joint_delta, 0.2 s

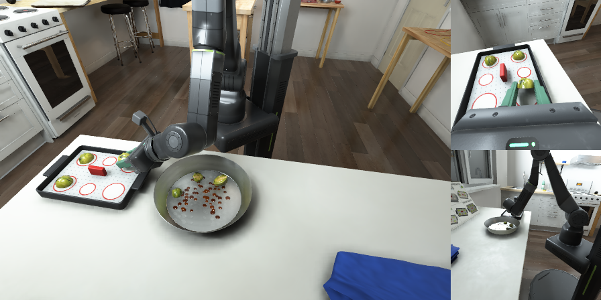R joints -46 45 108 -70 64 150, 509 157 840, 54 -65 -53, -77 -64 0, 33. Torso joints 357. Camera 531 680 1280, -42 -62 -66, -84 54 3

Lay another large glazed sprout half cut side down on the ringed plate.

R499508501497496509467
